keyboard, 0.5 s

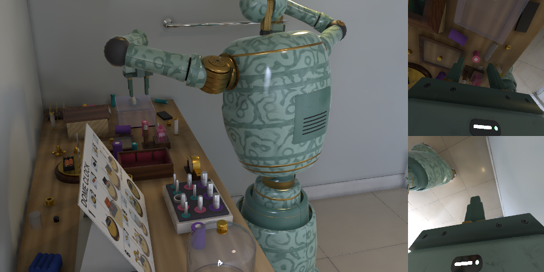R 325 461 1985, 0 100 -1, -12 1 99, 0. L -256 571 1662, 0 100 0, 92 0 40, 52. Base. Camera 1493, 1 42 91, 100 -1 0

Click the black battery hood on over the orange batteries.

L> d56 f27 w97 q2
